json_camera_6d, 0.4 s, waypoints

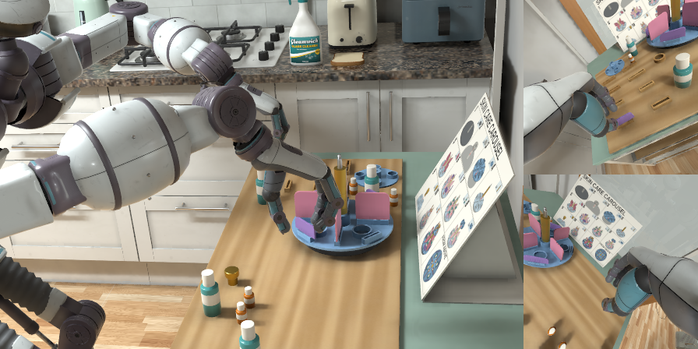R 68 80 1248, 7 90 42, 99 -13 10, 38, tips 21 29 153, 34 87 155, 9 87 155. L 14 -83 1912, 14 89 42, -97 5 22, 15, tips 21 -40 153, 34 -75 155, 9 -75 154. Base. Camera 821, -8 -90 -42
{"right": {"position": [0.068, 0.080, 1.248], "rotation": [-0.144, -0.411, 0.900, 0.987, -0.127, 0.100], "gripper": 0.038, "thumb": [0.021, 0.029, 0.153], "index": [0.034, 0.087, 0.155], "middle": [0.009, 0.087, 0.155]}, "left": {"position": [0.014, -0.083, 1.912], "rotation": [-0.174, 0.445, -0.879, -0.974, 0.053, 0.220], "gripper": 0.015, "thumb": [0.021, -0.040, 0.153], "index": [0.034, -0.075, 0.155], "middle": [0.009, -0.075, 0.154]}, "base": [0.000, 0.000, 0.000]}

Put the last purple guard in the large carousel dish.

{"right": {"position": [0.068, 0.080, 1.248], "rotation": [-0.144, -0.411, 0.900, 0.987, -0.127, 0.100], "gripper": 0.038, "thumb": [0.022, 0.029, 0.153], "index": [0.034, 0.086, 0.155], "middle": [0.009, 0.087, 0.155]}, "left": {"position": [0.016, -0.056, 1.927], "rotation": [-0.175, 0.437, -0.882, -0.975, 0.051, 0.218], "gripper": 0.015, "thumb": [0.021, -0.040, 0.153], "index": [0.034, -0.076, 0.155], "middle": [0.009, -0.076, 0.154]}, "base": [0.000, 0.000, 0.000]}
